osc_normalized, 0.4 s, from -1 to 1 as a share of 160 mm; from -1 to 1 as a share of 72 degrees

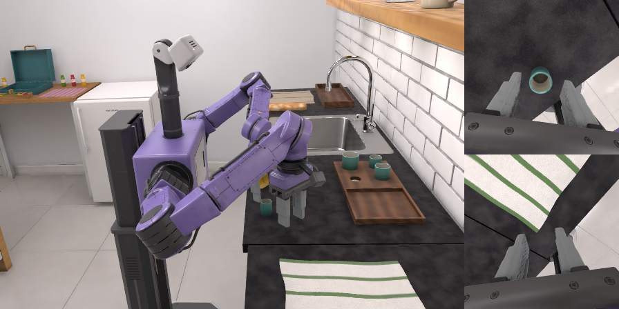R 398 -385 172, 0 0 -100, -71 -70 0, 40. L 340 -89 72, 11 -13 -98, -78 -63 0, 58. Base. Camera 341 -1221 680, -8 92 -38, 100 6 -5

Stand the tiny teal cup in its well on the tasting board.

[0.000, 0.000, 0.000, 0.000, 0.000, 0.000, 0.14, -0.003, 0.000, -0.117, 0.000, 0.000, 0.000, -0.24, 0.000, 0.000, 0.000]
